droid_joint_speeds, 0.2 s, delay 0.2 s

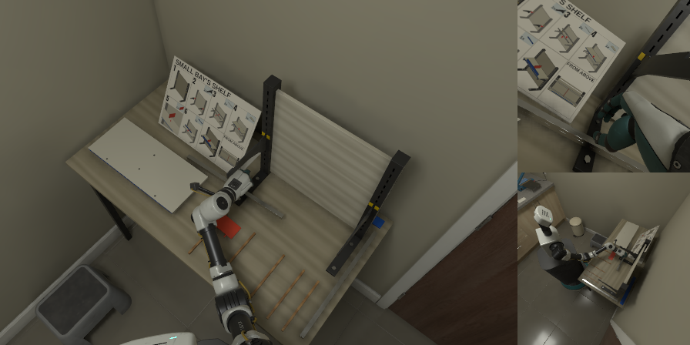R joints 38 1 72 -48 -65 61, 655 -358 84, 32 -28 -90, 51 -75 42, 25, tips 16 27 125, 23 67 126, 6 67 125, -10 40 66, -21 39 59. Torso joints 278. Base. Camera -68 -132 1410, 48 -20 -86, -36 -93 2

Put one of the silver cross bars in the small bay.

[0.49, -0.04, -0.68, -0.05, -0.21, -0.01, 0.74, 0.000, 0.000, 0.000, 0.000, 0.000, 0.000, 0.000, 0.000, 0.000, 0.000, 0.000, 0.000, 0.000, 0.000, 0.000, 0.000, 0.000, 0.000, 0.00]
